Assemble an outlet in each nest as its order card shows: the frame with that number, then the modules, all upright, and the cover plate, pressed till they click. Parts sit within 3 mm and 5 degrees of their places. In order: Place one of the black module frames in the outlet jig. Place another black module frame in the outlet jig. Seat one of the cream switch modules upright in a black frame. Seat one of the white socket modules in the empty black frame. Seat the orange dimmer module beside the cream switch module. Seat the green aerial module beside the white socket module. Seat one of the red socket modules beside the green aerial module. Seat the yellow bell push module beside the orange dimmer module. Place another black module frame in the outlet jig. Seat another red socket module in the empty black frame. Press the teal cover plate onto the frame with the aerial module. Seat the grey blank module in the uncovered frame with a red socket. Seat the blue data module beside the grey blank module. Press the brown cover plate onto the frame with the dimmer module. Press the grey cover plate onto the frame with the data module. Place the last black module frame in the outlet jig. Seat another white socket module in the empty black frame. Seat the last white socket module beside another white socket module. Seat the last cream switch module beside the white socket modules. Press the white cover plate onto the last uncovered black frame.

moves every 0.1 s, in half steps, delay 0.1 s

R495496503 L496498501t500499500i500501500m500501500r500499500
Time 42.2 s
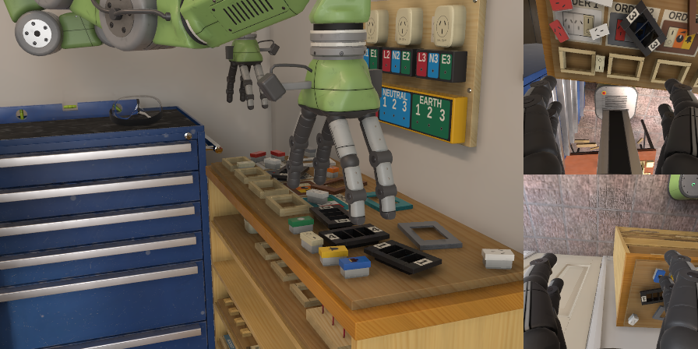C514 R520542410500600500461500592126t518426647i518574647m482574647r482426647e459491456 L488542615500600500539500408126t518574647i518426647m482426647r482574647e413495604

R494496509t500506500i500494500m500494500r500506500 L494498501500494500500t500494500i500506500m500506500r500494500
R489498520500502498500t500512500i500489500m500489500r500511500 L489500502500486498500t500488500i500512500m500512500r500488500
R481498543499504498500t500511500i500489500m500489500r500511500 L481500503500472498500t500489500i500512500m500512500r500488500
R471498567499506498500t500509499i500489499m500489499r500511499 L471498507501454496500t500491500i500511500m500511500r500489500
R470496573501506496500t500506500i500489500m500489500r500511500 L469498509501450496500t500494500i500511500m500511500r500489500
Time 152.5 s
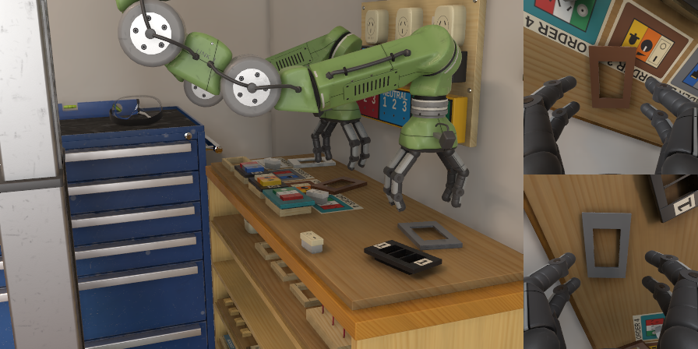C514 R570572497499600501401500486084t518450647i518550647m482550647r482450647e493519490 L542572580500600500433500575083t518549647i518450647m482450647r482549647e466527580

hold
L498498501
hold
hold
hold
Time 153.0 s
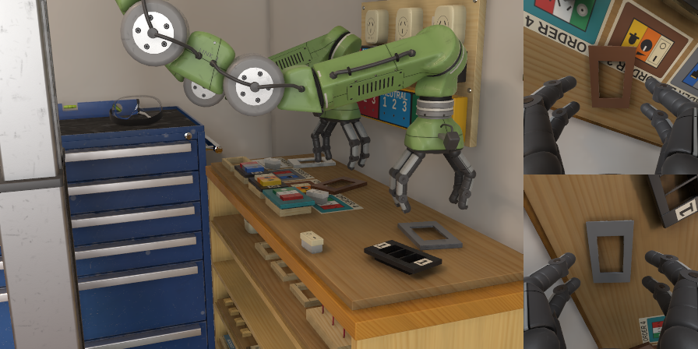C514 R571572495500600500401500489084t518450647i518550647m482550647r482450647e494519489 L542572580500600500433500575083t518549647i518450647m482450647r482549647e466527580

L497498503
R495498503
hold
hold
hold
R498510501 L498512501
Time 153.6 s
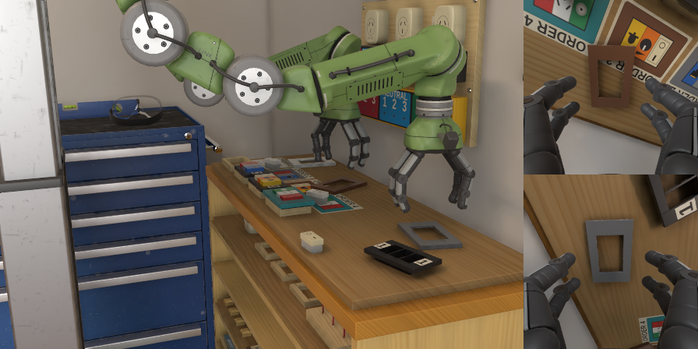C514 R571572495500600500401500489084t518450647i518550647m482550647r482450647e494519489 L542572580500600500433500575083t518549647i518450647m482450647r482549647e466527580

R498524501 L498524501
R500530502 L498530501
R500530500 L498532501
R498532501 L496534501
R496534501500500500500 L496532499
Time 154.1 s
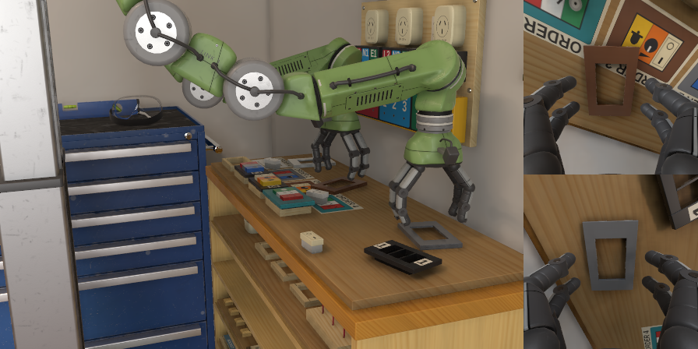C514 R571579496500600500401500489084t518450647i518550647m482550647r482450647e494521489 L542579580500600500433500574083t518549647i518450647m482450647r482549647e465528580

R498528501 L496528499
R498520500t500505500i500497500m500498500r500502500 L498520501t500497500i500502500m500503500r500498500
R498514500t500507500i500495500m500495500r500505500 L498514501t500495500i500504500m500505500r500496500
R498508501t500506500i500495500 L498508501
Ri500495500m500495500r500505500 Li500505500m500505500r500496500
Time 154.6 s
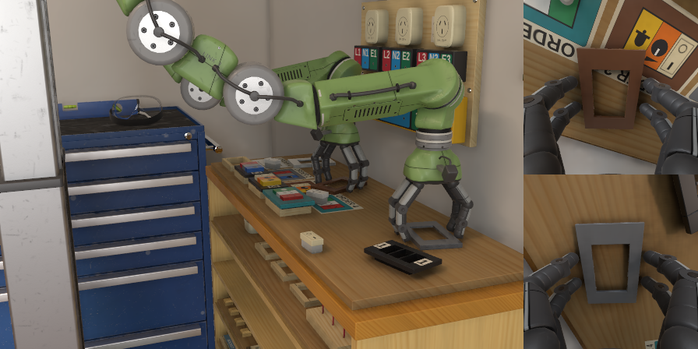C514 R571586495500600500401500489076t518455647i518547646m482548647r482453647e494523489 L542586580500600500433500574078t518546647i518452647m482453647r482548647e464529580

Ri500495500m500495500r500505500 L498502501500502500500i500505500m500505500r500495500
Ri500495500m500495500r500505500 Lt500499500m500505500
Rt500503500i500495500m500495500r500505500 Lt500498500i500505500m500505500r500495500
Rt500505500i500499500m500495500r500501500 Lt500497500i500505500m500505500r500495500
Rt500499500m500495500 L496500501t500501500i500505500m500501500
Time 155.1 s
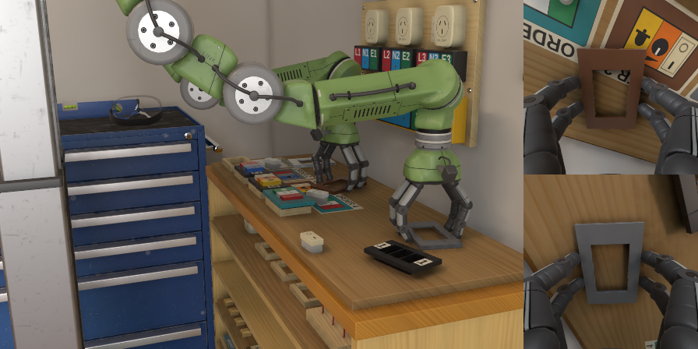C514 R571586496500600500401500489072t518456647i518544646m482545647r482456647e494522489 L542586580500600500434500575073t518544647i518455647m482457647r482545647e465529580

Rt500502500i500494500r500505500 L496498501i500501500r500495500
Rt500506499i500488499m500489499r500511499 Lt500498500i500504500m500504500r500497500
Rt500511499i500484499m500485499r500515499 Lt500493499i500509499m500510499r500491499
L498490500t500489499i500515499m500515499r500486499
L498478500m500515499r500485499
L498460500
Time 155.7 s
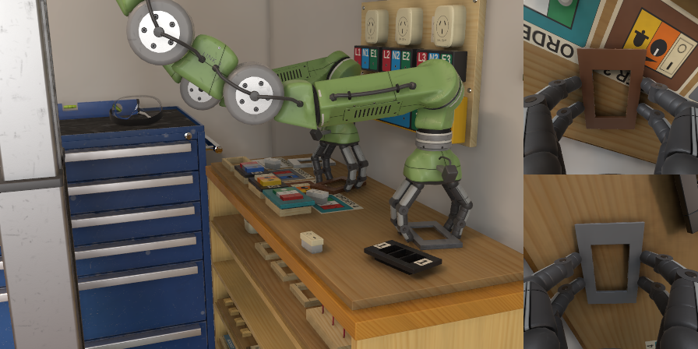C514 R571586496500600500401500489069t518458647i518543646m482543646r482458647e494523489 L542585580500600500434500575070t518543647i518457646m482458646r482543646e464529580

L494448501500496500500
L480446499500484498500
L458452494502470499500m500514498
L431470487502448499500
L407486483503428497500
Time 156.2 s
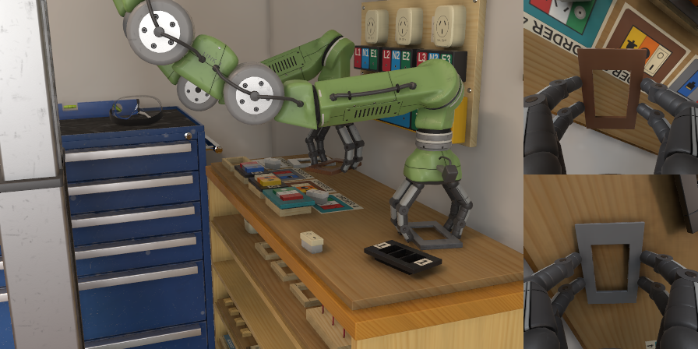C514 R571586496500600500401500489069t518458647i518543646m482543646r482458647e494523489 L537573580501600501426501567069t518543647i518458647m482458647r482543647e461530579

L385498482503412495500
L373506479504404493500
L383514480501410494500
L405520485501426494500
L436518491501448496500
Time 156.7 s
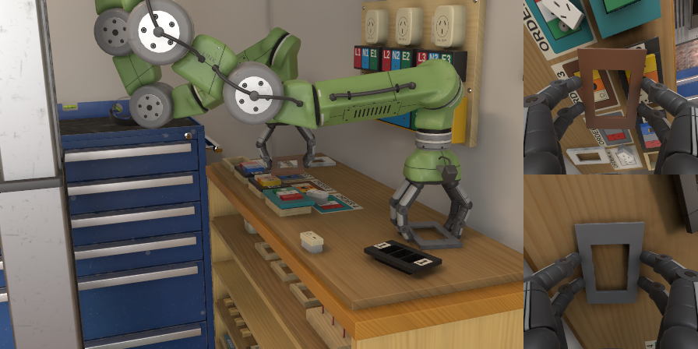C514 R571586496500600500401500489069t518458647i518543646m482543646r482458647e494523489 L509572575506600506400506497069t518543647i518458647m482458647r482543647e434539578

L460514494500468498500
L480508497500486500500
hold
hold
hold
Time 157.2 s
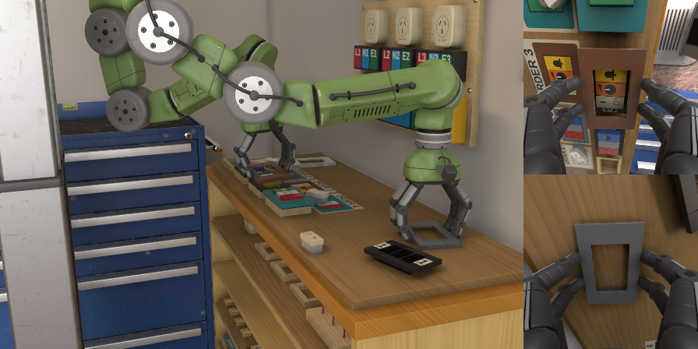C514 R571586496500600500401500489069t518458647i518543647m482543646r482458647e494522489 L499575573506600508405508470069t518543647i518458647m482458647r482543647e424541579

L500504500500502502500
L500510498
L500512498
L500510498
L498508500
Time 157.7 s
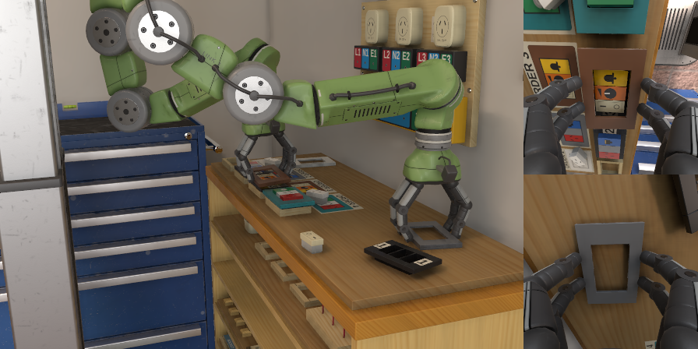C514 R571586496500600500401500489069t518458647i518543647m482543646r482458647e494522489 L500577573505600508405507471069t518543647i518458647m482458647r482543647e425541579

L498506501
L501504504
L502502507498500500500
L501502506495500503500
L501502506490500508500
